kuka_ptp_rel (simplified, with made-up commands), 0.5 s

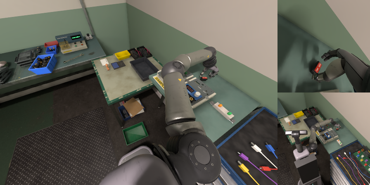R joints 97 21 -84 65 58 -55 41, 338 -669 44, 1 0 -100, -47 -88 0, 54, tips 13 6 105, 20 73 105, 5 73 105, -9 34 55. Torso joints 801. Base. Head -26 54. Camera 117 -35 504, 53 -26 -81, -44 -90 0

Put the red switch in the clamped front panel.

PTP_REL {A1 -1.47, A2 -0.29, A3 1.68, A4 0.83, A5 0.39, A6 1.60, A7 0.72}
GRIP(45.1)
SET_thumb({thumb_x -0.1, thumb_y 4.1, thumb_z 0.2})
SET_index({index_x 0.2, index_y -5.1, index_z -0.1})
SET_middle({middle_x 0.1, middle_y -4.5, middle_z -0.3})
